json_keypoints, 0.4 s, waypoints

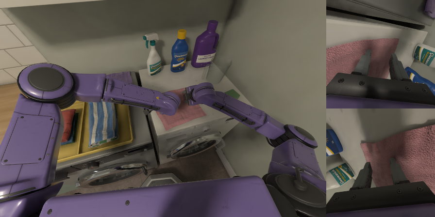R 560 -180 39, 61 13 -78, -77 -14 -63, 45. L 523 -27 39, 62 12 -78, 76 15 63, 45. Base. Head -5 55. Camera 122 -7 561, 57 -5 -82, -9 -100 0
{"right": {"points": [486.5, -195.1, 132.2, 584.8, -175.4, 58.8, 535.2, -184.5, 18.4]}, "left": {"points": [448.3, -41.7, 132.2, 547.4, -22.1, 59.7, 497.8, -31.9, 18.5]}, "base": [0.0, 0.0, 0.000], "head": [-0.090, 0.959]}

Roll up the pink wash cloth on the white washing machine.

{"right": {"points": [508.5, -190.1, 156.6, 589.8, -173.4, 63.4, 529.2, -185.4, 33.6]}, "left": {"points": [470.8, -36.9, 156.5, 552.6, -21.0, 63.6, 492.4, -33.0, 33.7]}, "base": [0.1, 0.0, 0.001]}
